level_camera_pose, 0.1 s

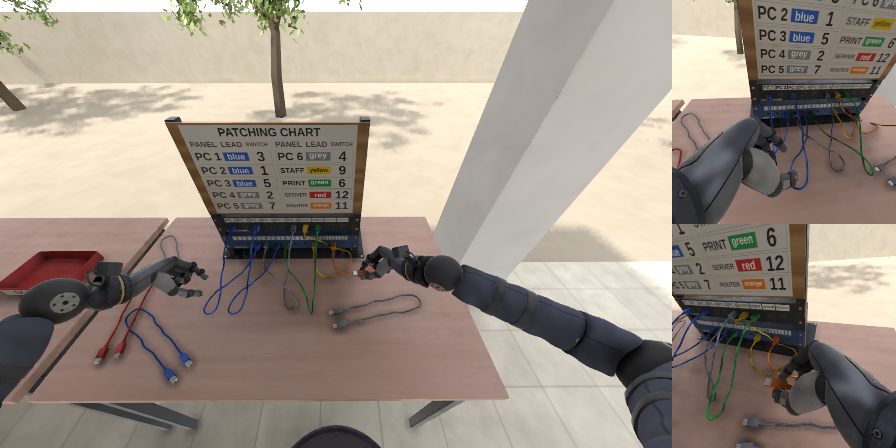R 79 521 378, -66 75 -1, -2 0 100, 4, tips 15 33 124, 16 60 125, 7 45 63, -11 43 56, -22 42 51. L -335 477 311, 64 77 9, 14 0 -99, 17, tips 15 -24 124, 15 -70 125, 7 -43 74, -10 -40 66, -21 -39 60. Base. Head 0 42. Camera 1471, 0 67 74, 100 0 0
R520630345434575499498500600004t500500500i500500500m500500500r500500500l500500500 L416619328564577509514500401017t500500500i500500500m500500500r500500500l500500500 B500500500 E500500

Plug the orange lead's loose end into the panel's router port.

R518629348434575510516500599000t502508498i501491498l501500501 Ll500500499
